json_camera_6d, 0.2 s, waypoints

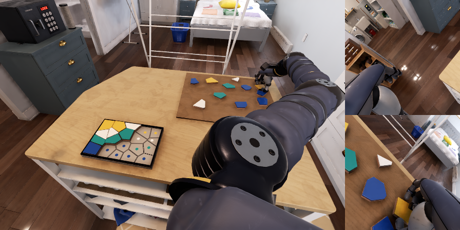R 454 -141 844, 0 72 69, -9 -69 72, 26, tips 16 18 106, 16 75 108, 6 44 74, -10 41 66, -21 39 60. L -486 53 325, -1 72 70, 88 34 -34, 96, tips 15 12 123, 21 -106 124, 4 -106 125, -13 -107 122, -28 -104 102. Base. Head -61 44. Camera 497, 0 -72 -70
{"right": {"position": [0.454, -0.141, 0.844], "rotation": [-0.996, 0.060, -0.066, -0.089, -0.692, 0.717], "gripper": 0.026, "thumb": [0.016, 0.018, 0.106], "index": [0.016, 0.075, 0.108], "middle": [0.006, 0.044, 0.074], "ring": [-0.010, 0.041, 0.066], "little": [-0.021, 0.039, 0.060]}, "left": {"position": [-0.486, 0.053, 0.325], "rotation": [0.479, -0.610, 0.631, 0.878, 0.338, -0.340], "gripper": 0.096, "thumb": [0.015, 0.012, 0.123], "index": [0.021, -0.106, 0.124], "middle": [0.004, -0.106, 0.125], "ring": [-0.013, -0.107, 0.122], "little": [-0.028, -0.104, 0.102]}, "base": [0.000, 0.000, 0.000], "head": [-1.067, 0.772]}

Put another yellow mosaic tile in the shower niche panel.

{"right": {"position": [0.454, -0.140, 0.846], "rotation": [-0.995, 0.069, -0.075, -0.101, -0.690, 0.716], "gripper": 0.022, "thumb": [0.017, 0.022, 0.106], "index": [0.017, 0.070, 0.108], "middle": [0.006, 0.044, 0.073], "ring": [-0.010, 0.040, 0.065], "little": [-0.021, 0.039, 0.058]}, "left": {"position": [-0.486, 0.052, 0.325], "rotation": [0.479, -0.609, 0.632, 0.878, 0.338, -0.340], "gripper": 0.096, "thumb": [0.015, 0.012, 0.123], "index": [0.021, -0.106, 0.124], "middle": [0.004, -0.106, 0.125], "ring": [-0.013, -0.107, 0.122], "little": [-0.028, -0.104, 0.102]}, "base": [0.000, 0.000, 0.000], "head": [-1.065, 0.772]}
